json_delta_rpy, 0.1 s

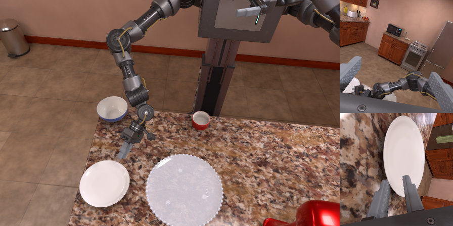R 686 -458 56, 72 -38 -57, 51 -27 82, 22. L 403 -104 609, 31 -95 -7, -94 -32 12, 110. Camera 1175 -253 956, -64 -2 -77, -8 100 4

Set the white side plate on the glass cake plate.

{"right": {"position": {"x": 0.8, "y": 0.5, "z": -0.1}}}
